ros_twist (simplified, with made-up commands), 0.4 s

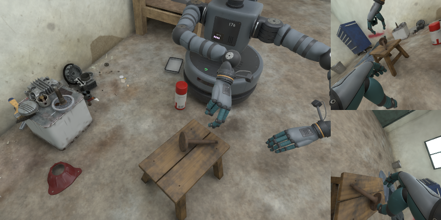R 569 123 347, 40 -31 -86, 80 57 17, 56, tips 15 11 124, 24 82 125, 6 83 125, -10 40 66, -22 39 59. L 435 393 203, 9 -32 -94, -64 71 -30, 84, tips 15 3 125, 22 -96 126, 4 -97 126, -12 -97 121, -28 -96 107. Camera 1088 224 972, -57 -32 -76, -49 87 0

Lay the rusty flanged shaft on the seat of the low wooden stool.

finished: true
